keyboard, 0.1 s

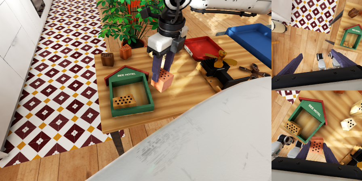R 95 359 360, 0 100 0, 73 0 69, 54. L -350 157 160, 0 100 0, 83 0 56, 128. Base. Head -34 52. Camera 1269, 0 79 62, 100 0 0

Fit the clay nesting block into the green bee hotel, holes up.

R> a16 s9 q12 x10
